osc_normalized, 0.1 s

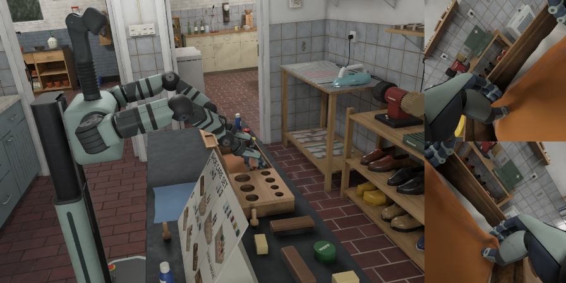R 660 -67 37, 13 0 -99, 99 -3 13, 21, tips 12 23 104, 18 56 105, 3 56 105, -11 57 103. L 676 109 40, 14 -1 -99, -99 4 -14, 21, tips 13 -22 105, 18 -56 105, 3 -56 105, -11 -57 102. Base. Camera 293 -1327 728, 14 91 -39, 98 -18 -8

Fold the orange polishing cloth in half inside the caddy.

[0.000, 0.000, 0.000, 0.000, 0.000, 0.000, 0.54, -0.001, 0.013, 0.000, 0.000, -0.013, 0.000, 0.000, -0.007, 0.000, 0.000, -0.019, 0.000, 0.000, 0.000, 0.000, 0.000, 0.000, 0.000, 0.53, -0.002, -0.013, 0.000, 0.000, 0.013, 0.000, 0.000, 0.007, 0.000, 0.000, 0.013, 0.000, 0.000, 0.000, 0.000]
